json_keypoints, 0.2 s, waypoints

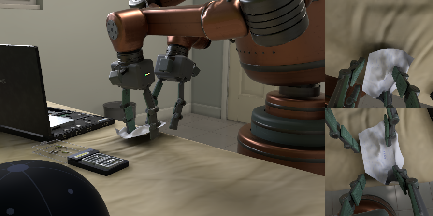R 478 75 559, 28 24 -93, 64 -77 0, 70. L 545 129 555, -16 -12 -98, 60 -80 0, 71. Camera 713 1048 815, -23 -95 -22, -97 24 0
{"right": {"points": [444.0, 46.8, 670.7, 448.9, 109.5, 559.0, 506.8, 40.6, 559.2]}, "left": {"points": [564.4, 143.9, 672.4, 572.4, 93.1, 554.9, 518.1, 165.6, 554.8]}}

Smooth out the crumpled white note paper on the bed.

{"right": {"points": [446.4, 51.1, 660.5, 450.8, 112.2, 547.9, 507.0, 41.9, 547.9]}, "left": {"points": [559.5, 141.2, 664.9, 571.3, 92.6, 546.8, 514.7, 163.2, 546.7]}}
